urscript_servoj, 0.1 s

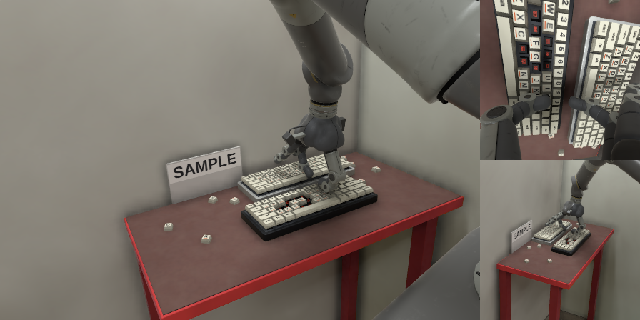R joints -5 53 -49 99 44 56 -76, 585 -296 44, 14 -3 -99, 97 -18 14, 29, tips 0 -28 158, 30 121 161, 0 25 160, -30 125 157. Torso joints 740. Camera 44 319 443, 75 -55 -38, -61 -79 -8
servoj([-0.0846, 0.9209, -0.8587, 1.7362, 0.7686, 0.9755, -1.3331])
rq_move(206)
set_thumb([0.000, -0.028, 0.158])
set_index([0.030, 0.121, 0.161])
set_middle([0.000, 0.025, 0.160])
set_ring([-0.030, 0.125, 0.157])
set_torso([0.740])

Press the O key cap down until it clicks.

servoj([-0.0758, 0.9321, -0.8452, 1.7331, 0.7909, 0.9554, -1.3383])
set_thumb([0.000, -0.027, 0.158])
set_index([0.030, 0.126, 0.156])
